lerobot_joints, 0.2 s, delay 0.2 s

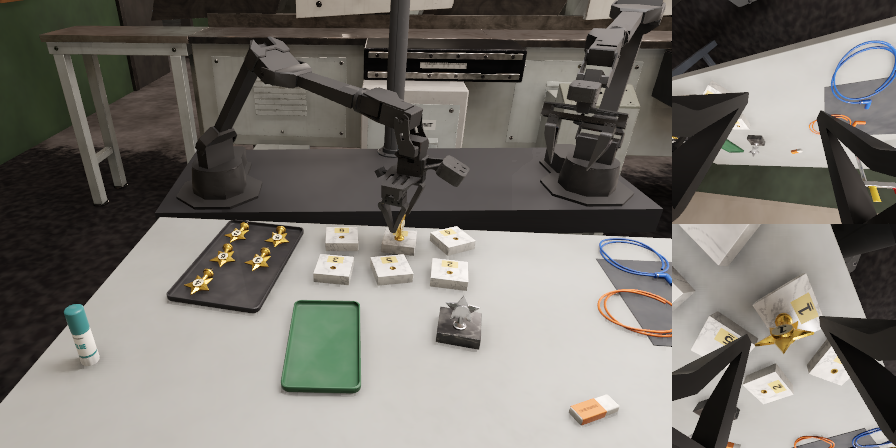R joints 54 36 63 0 81 -9, 368 -49 65, 0 -1 -100, -89 45 0, 66. L joints 37 -24 125 -1 57 2, 302 288 160, 31 -22 -93, 58 81 0, 66. Camera 1206 -180 526, -87 0 -49, 1 100 0
{"right_j1.pos": 53.9, "right_j2.pos": 36.5, "right_j3.pos": 62.5, "right_j4.pos": -0.2, "right_j5.pos": 81.4, "right_j6.pos": -9.5, "right_grip.pos": 100, "left_j1.pos": 37.4, "left_j2.pos": -24.0, "left_j3.pos": 125.4, "left_j4.pos": -0.8, "left_j5.pos": 56.5, "left_j6.pos": 2.3, "left_grip.pos": 100}

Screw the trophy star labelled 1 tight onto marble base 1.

{"right_j1.pos": 53.9, "right_j2.pos": 36.5, "right_j3.pos": 62.5, "right_j4.pos": -0.3, "right_j5.pos": 81.5, "right_j6.pos": -9.5, "right_grip.pos": 58, "left_j1.pos": 37.4, "left_j2.pos": -24.0, "left_j3.pos": 125.4, "left_j4.pos": -0.8, "left_j5.pos": 56.5, "left_j6.pos": 2.3, "left_grip.pos": 100}
